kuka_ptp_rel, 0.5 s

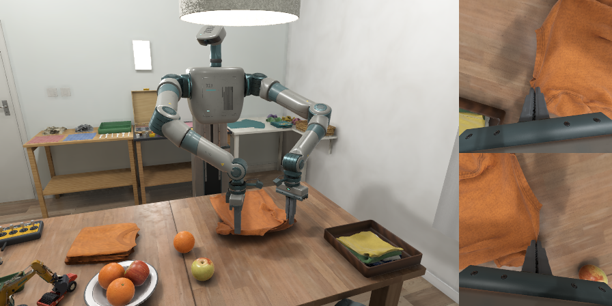R joints 79 15 -114 74 84 -60 -1, 667 -76 61, 5 0 -100, 90 -43 4, 2. L joints 74 26 -105 78 77 -65 -7, 668 159 61, 5 0 -100, -90 -43 -4, 3. Torso joints 813. Base. Camera 1590 -399 712, -91 28 -32, 30 96 0

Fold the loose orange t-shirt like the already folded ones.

R: PTP_REL {A1 -2.61, A2 -2.91, A3 1.57, A4 -9.81, A5 3.54, A6 -0.86, A7 -17.32}
R: GRIP(0.0)
L: PTP_REL {A1 -1.56, A2 -3.78, A3 0.67, A4 -9.84, A5 3.73, A6 -0.13, A7 -16.16}
L: GRIP(3.3)
